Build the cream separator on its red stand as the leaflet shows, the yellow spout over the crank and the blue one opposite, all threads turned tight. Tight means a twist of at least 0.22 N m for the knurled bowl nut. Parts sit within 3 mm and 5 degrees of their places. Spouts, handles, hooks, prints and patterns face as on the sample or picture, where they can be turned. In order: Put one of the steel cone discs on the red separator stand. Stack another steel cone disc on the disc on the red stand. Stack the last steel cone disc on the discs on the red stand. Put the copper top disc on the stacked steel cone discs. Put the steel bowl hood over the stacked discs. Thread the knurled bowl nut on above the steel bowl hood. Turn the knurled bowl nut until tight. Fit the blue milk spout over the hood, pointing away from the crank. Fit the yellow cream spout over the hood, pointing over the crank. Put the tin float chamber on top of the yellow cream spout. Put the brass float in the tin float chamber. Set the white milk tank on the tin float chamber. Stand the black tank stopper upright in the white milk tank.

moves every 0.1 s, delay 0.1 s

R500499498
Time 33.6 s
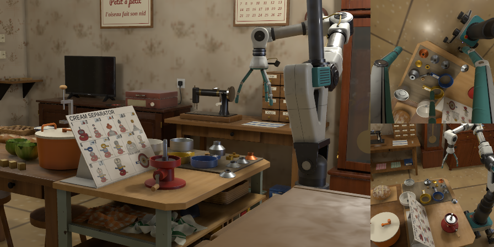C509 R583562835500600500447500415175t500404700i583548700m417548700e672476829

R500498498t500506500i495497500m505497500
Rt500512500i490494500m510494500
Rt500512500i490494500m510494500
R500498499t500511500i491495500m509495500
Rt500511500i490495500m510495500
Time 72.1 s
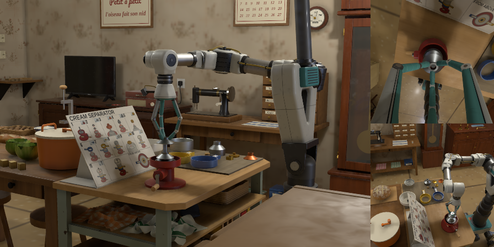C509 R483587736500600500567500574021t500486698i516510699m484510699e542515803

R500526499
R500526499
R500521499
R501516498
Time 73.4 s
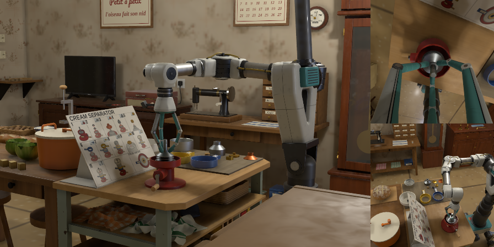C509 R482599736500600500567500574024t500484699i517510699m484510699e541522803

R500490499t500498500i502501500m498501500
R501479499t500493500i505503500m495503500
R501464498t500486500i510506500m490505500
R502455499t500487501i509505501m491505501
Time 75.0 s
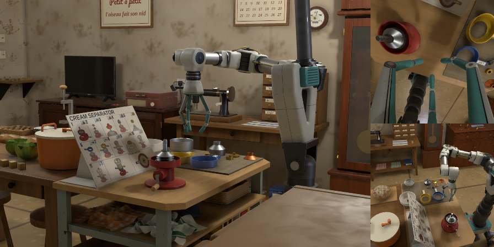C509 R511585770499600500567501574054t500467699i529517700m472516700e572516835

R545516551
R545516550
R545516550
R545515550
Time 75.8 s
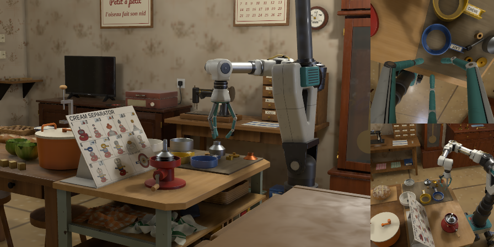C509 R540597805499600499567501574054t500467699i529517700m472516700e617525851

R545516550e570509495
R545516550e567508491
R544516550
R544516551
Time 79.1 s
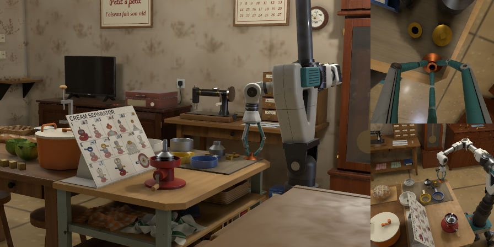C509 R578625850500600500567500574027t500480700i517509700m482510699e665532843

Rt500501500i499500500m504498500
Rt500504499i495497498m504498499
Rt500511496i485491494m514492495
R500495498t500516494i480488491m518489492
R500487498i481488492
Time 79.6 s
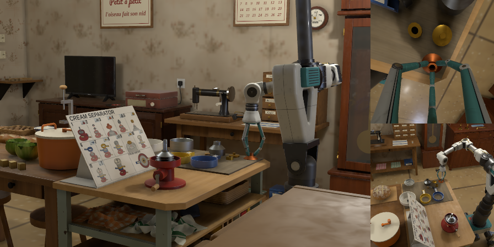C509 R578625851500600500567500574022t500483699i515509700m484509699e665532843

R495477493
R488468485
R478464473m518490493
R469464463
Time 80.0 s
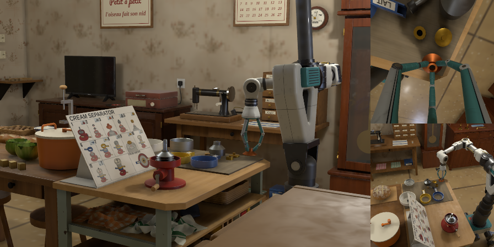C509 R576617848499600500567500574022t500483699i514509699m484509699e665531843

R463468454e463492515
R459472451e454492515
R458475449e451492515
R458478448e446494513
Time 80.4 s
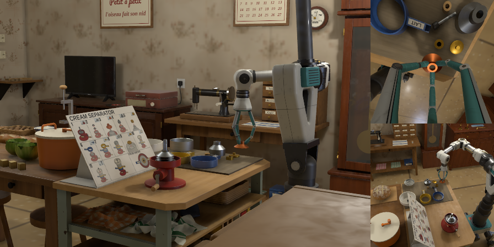C509 R564607834500600500567500574022t500483699i515509699m485509699e654529847

R458481447e443494511
R457481448e439494508
R457481447e438493505
R457481447e436490501
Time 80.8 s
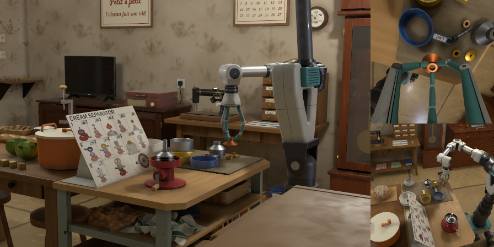C509 R550601817500600500567500574022t500483699i515509699m485509699e634527851

R457481447
R457482447
R457482448
R457482447
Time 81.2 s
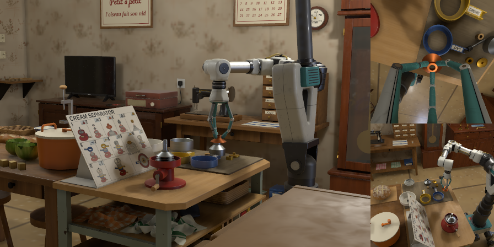C509 R535595799500600500567500574021t500484699i515509699m485509699e610523851

R457482447t500513496m517489493
R457482447e438487476
R457482447
R457481448
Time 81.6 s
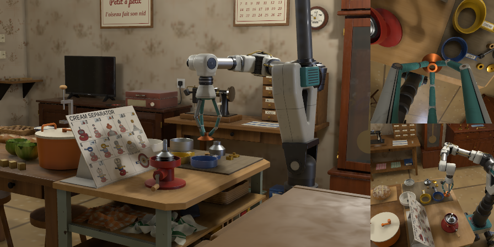C509 R521590782500600500567500574022t500483699i515509699m484509699e587520844

R457482448
R457482448
R457483447
R457483447
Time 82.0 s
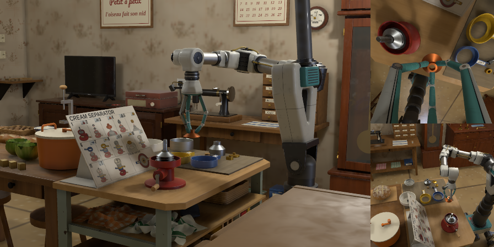C509 R506584765500600500567500574022t500483699i515509699m484509699e568516832

R457484447
R457485447
R460489450
R465494456
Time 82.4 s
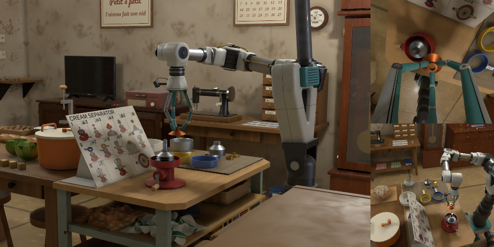C509 R492579748500600500567500574022t500483699i515509699m484509699e552513817

R473499467
R483504479
R491506489
R497506495
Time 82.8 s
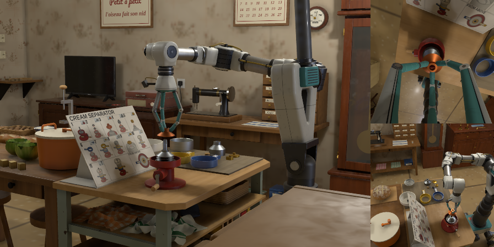C509 R483579737500600500567500574022t500483699i515509699m484509699e543512804

hold
hold
hold
hold
R501505498
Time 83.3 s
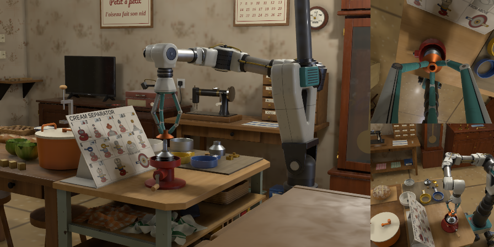C509 R483580737500600500567500574022t500483699i515509699m484509699e542513803

R501511498m518489492
R501516498
R500518499
R500519499
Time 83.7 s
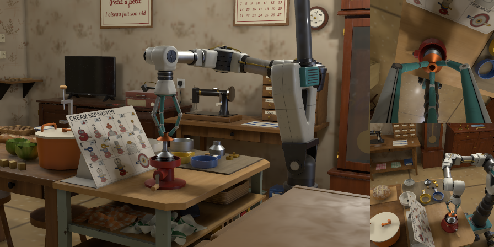C509 R483583737500600500567500574021t500483699i515509699m485509699e542515803

R501521499e499509501
R501522498
R500522498
R500519498
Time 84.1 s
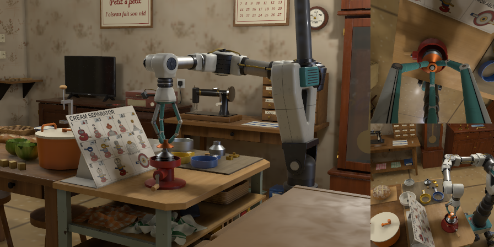C509 R483590737500600500567500574021t500483699i515508699m485509699e542518804

R500514498
R501508499
hold
hold
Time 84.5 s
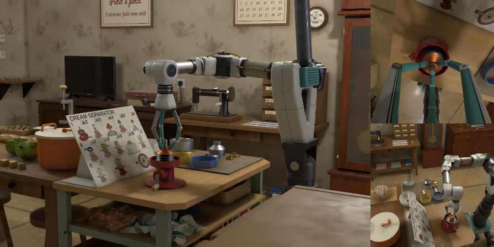C509 R483596736500600500567500574021t500483699i515509699m485509699e541521804

Rt500514496i479488492m519488492
Rt500513496i481489492m518489493
Rt500514496i479488492m519488492
Rt500507498i489494497m510494497
Rt500501500i500500501m501500500
R500499498t500499500i501500500m499501500
Rt500499500i501501500m499501500
R500494499t500498499i501501499m498501499
R500484499t500497500i502501500m498501500
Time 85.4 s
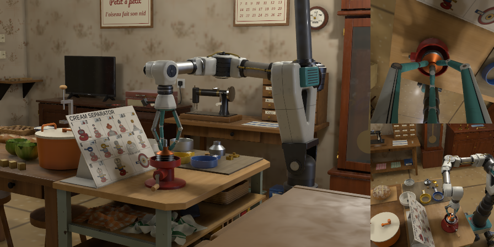C509 R483596736500600500567500574026t500481699i517510700m483510699e541521804

R500472499t500491500i508504499m493504500
R501461500t500487501i512507500m488506501
R504458507t500485501i513508500m487507501
R510463520i509505500
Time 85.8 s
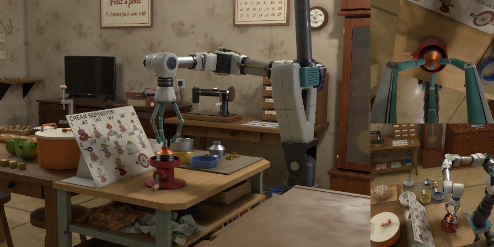C509 R483587737499600500567501574048t500469699i526515699m473515699e542517804

R516474535
R523486550
R527496559
R529502564
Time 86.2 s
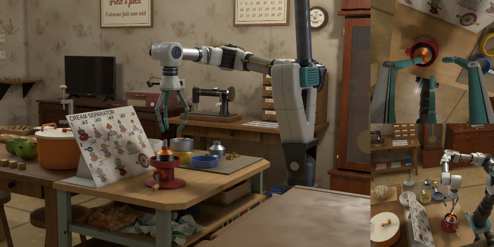C509 R488579749499600500567501574062t500462700i533519699m468519700e548512812

R529507564
R529509564
R529511563
R528512563e549508536
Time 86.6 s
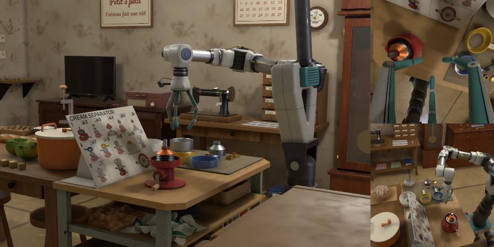C509 R497581771499600499567501574063t500462700i533519699m468519700e563515828

R528512563
R528512563
R529512563
R529512564
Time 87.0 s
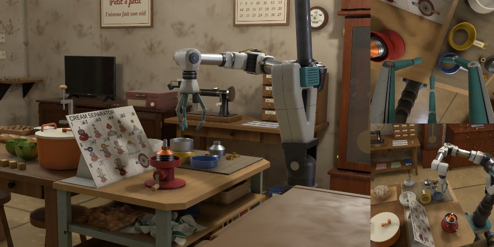C509 R506586793499600499567501574063t500462700i533519699m468519700e579518840

R529512564
R528512564
R528512563e549508514
R528512563e546506511
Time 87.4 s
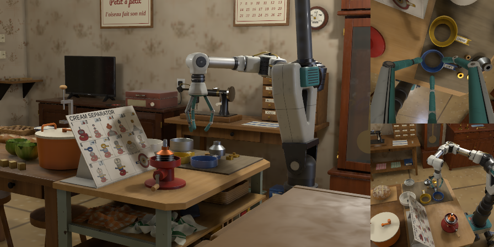C509 R516590815499600499567501574063t500462700i533519699m468519700e597521848

R529512563
R529512564
R529512564
R529513563
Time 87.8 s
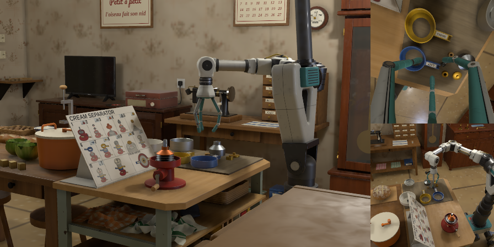C509 R525595837499600499567501574063t500462700i533519699m468519700e612524851

R528514563
R528515563
R526516558
R523517551e516505500
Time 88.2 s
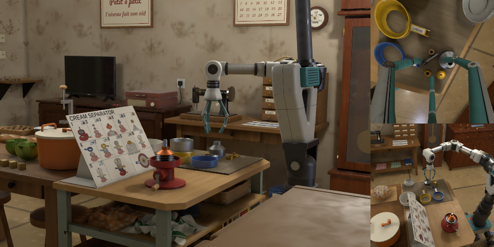C509 R534600858500600499567501574063t500462700i533519699m468519700e623527852

R518517538
R512515524
R506512512
R503508504
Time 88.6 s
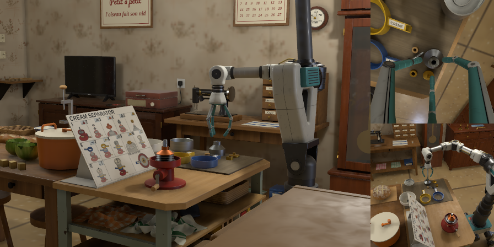C509 R540606871500600499567501574063t500462700i533519699m468519700e627528852

hold
hold
R500499498
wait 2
R500507498t500501499m501499499
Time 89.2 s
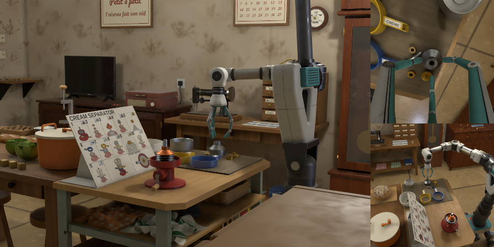C509 R540608872500600500567500574063t500462700i533519699m468519700e628529852

R500516497t500507498i493496499m508495498
R500521498t500503500i498499500m502499500
R500519498t500503500i496498500m504498500
R500512499t500499501i501500501m498501501
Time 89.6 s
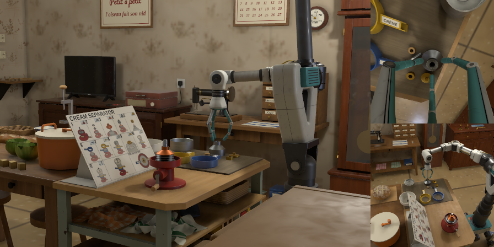C509 R540612872500600500567500574052t500467699i529517699m472516699e627530852

hold
hold
hold
hold
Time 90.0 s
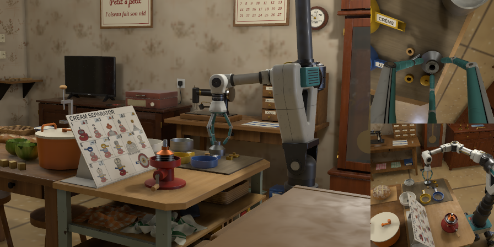C509 R540615872500600500567500574055t500466700i530517700m471517700e627532852

Rt500503500i497499500m503499500
R501499498t500505500i495498500m504498500
Rt500505500i495498500m504498500
Rt500505500i495497500m504497500
Rt500505500i495497500m504497500
Rt500505500i495497500m504498500
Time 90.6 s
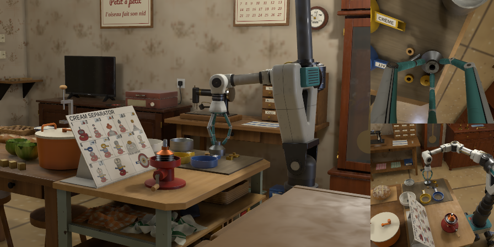C509 R540616872500600500567500574043t500472700i524514700m475514699e627532852

Rt500505500i495497500m504498500
Rt500505500i495497500m504498500
Rt500501500i500500499m501500500
R500497499t500510497i487492495m513493496
R500490498t500520493i474484489m525485490
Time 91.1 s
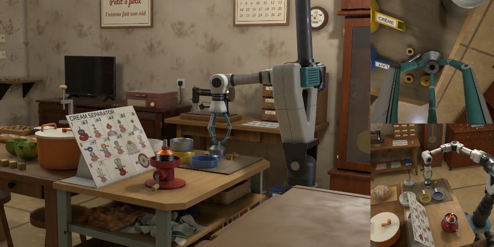C509 R540615871500600500567500574034t500477700i520512700m479512700e627532852

R499481496t500521492i473484489m526485489
R494469485t500519493i475485490m524486490
R488462472t500517494
R481461457t500520493i471483488m528484488
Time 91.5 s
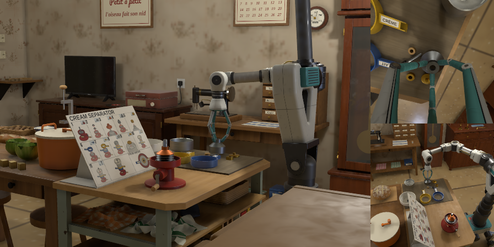C509 R540611870500600500567500574030t500480698i519512699m480512699e627530852

R477464446t500522492i468481486m531482486e481488500
R475469439t500525491i465479484m534480484e477487499
R473472436
R473476434
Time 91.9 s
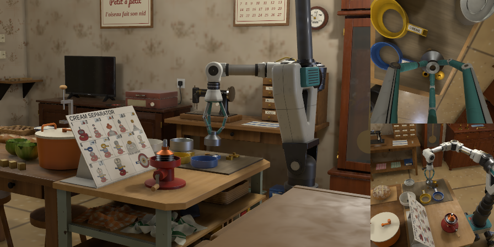C509 R533600855499600500567500574030t500480698i519511699m481511699e622526852

R473479434
R473480434
R473480434
R472479434e456489491
